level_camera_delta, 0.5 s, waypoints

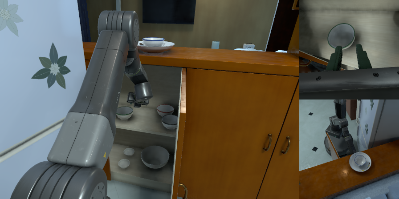R -79 465 976, -25 60 76, 96 23 14, 28. Camera 634, 1 41 91, 100 -1 0

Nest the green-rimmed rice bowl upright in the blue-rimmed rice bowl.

R486581596504497499500
